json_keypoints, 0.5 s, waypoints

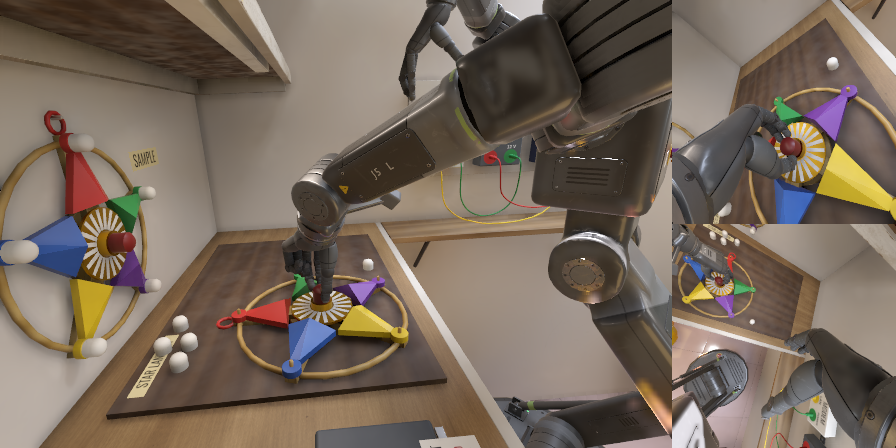R 269 155 1271, -33 -24 -91, 78 48 -40, 96, tips 15 -12 123, 21 106 124, 4 106 125, -13 107 122, -28 104 102. L 273 502 929, 0 0 -100, -93 38 0, 29, tips 15 -24 124, 23 -69 126, 6 -69 126, -10 -41 66, -22 -39 60. Base. Camera -117 823 1211, 69 -65 -31, -69 -72 -4
{"right": {"points": [308.6, 183.5, 1381.1, 224.3, 126.9, 1294.8, 314.5, 182.8, 1247.9], "thumb": [15.0, -12.0, 123.1], "index": [21.1, 105.6, 124.2], "middle": [4.0, 106.3, 125.3], "ring": [-12.5, 106.7, 121.6], "little": [-28.1, 104.4, 102.2]}, "left": {"points": [273.3, 502.2, 1048.9, 250.3, 511.7, 928.9, 296.1, 493.0, 928.9], "thumb": [15.2, -24.4, 124.4], "index": [23.4, -68.8, 125.6], "middle": [5.9, -69.0, 125.6], "ring": [-10.1, -40.5, 65.6], "little": [-21.6, -39.1, 59.7]}, "base": [0.0, 0.0, 0.000]}

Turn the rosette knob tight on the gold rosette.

{"left": {"points": [273.9, 502.0, 1047.1, 260.8, 507.5, 927.1, 286.7, 496.9, 927.0], "thumb": [17.2, -45.6, 118.7], "index": [22.6, -56.1, 122.7], "middle": [5.9, -57.2, 122.2], "ring": [-10.1, -40.5, 62.6], "little": [-20.6, -39.1, 56.7]}, "base": [0.1, 0.2, 0.000]}
